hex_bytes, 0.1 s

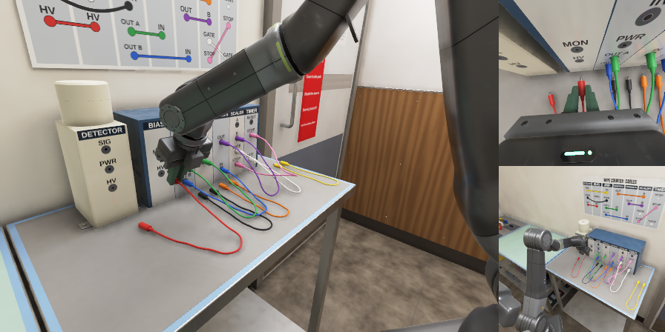R -169 252 558, -37 87 33, 67 0 74, 12. Base. Camera 345, 1 36 93, 100 -3 0

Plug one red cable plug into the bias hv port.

8528008317FE80D7EFFFF800800800
